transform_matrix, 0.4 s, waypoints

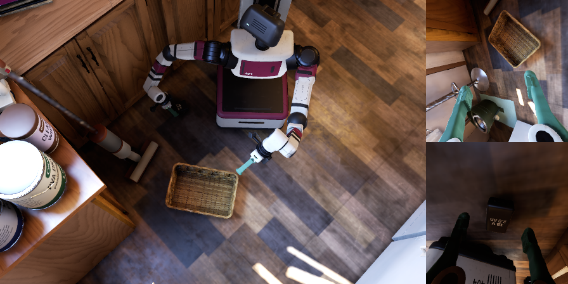R 95 -441 102, -11 33 -94, -94 -34 0, 100. L 562 -60 558, 28 -48 -83, -62 57 -54, 100. Camera 1020 -202 2190, -32 0 -95, -2 100 1
right matrix: 0.323 -0.939 -0.114 0.095 -0.881 -0.343 0.327 -0.441 -0.346 -0.005 -0.938 0.102; gripper: 0.100
left matrix: -0.733 -0.619 0.284 0.562 -0.666 0.568 -0.483 -0.060 0.137 -0.543 -0.829 0.558; gripper: 0.100

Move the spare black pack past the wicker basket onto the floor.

right matrix: 0.337 -0.934 -0.120 0.088 -0.876 -0.358 0.323 -0.430 -0.345 -0.004 -0.939 0.030
left matrix: -0.733 -0.619 0.284 0.562 -0.667 0.568 -0.482 -0.060 0.137 -0.543 -0.829 0.558
